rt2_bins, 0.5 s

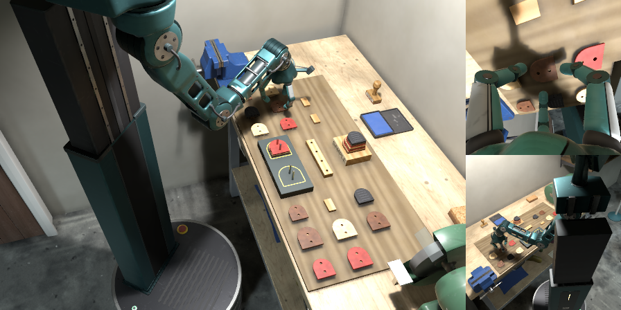R 228 456 905, 0 0 -100, -10 -99 0, 64, tips 0 -40 152, 35 20 152, -35 20 152. Base. Camera 550 -613 1870, -28 60 -75, 91 41 -1

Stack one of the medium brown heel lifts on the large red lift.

0 128 128 107 128 128 128 159 128 131 128 126 127 128 132 127 128 128 128 128
